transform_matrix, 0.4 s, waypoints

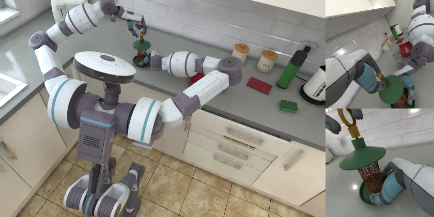R 719 37 932, 18 67 -72, 97 -22 4, 41, tips 31 17 153, 26 103 155, 8 54 91. L 722 64 1139, 13 -26 -96, -47 84 -29, 15, tips 22 -33 153, 23 -83 155, 8 -54 93. Camera -503 -380 1958, 63 13 -76, 27 -96 6
right matrix: 0.135 0.974 0.181 0.719 0.704 -0.223 0.675 0.037 0.698 0.037 -0.715 0.932; gripper: 0.041; thumb: 0.031 0.017 0.153; index: 0.026 0.103 0.155; middle: 0.008 0.054 0.091
left matrix: -0.875 -0.467 0.128 0.722 -0.484 0.836 -0.259 0.064 0.014 -0.289 -0.957 1.139; gripper: 0.015; thumb: 0.022 -0.033 0.153; index: 0.023 -0.083 0.155; middle: 0.008 -0.054 0.093

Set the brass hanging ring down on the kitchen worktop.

right matrix: 0.159 0.975 0.153 0.720 0.714 -0.220 0.664 0.040 0.682 0.003 -0.732 0.910; gripper: 0.045; thumb: 0.021 0.014 0.153; index: 0.022 0.103 0.155
left matrix: -0.874 -0.485 0.023 0.729 -0.486 0.871 -0.068 0.058 0.013 -0.070 -0.997 1.125; gripper: 0.016; index: 0.023 -0.082 0.155
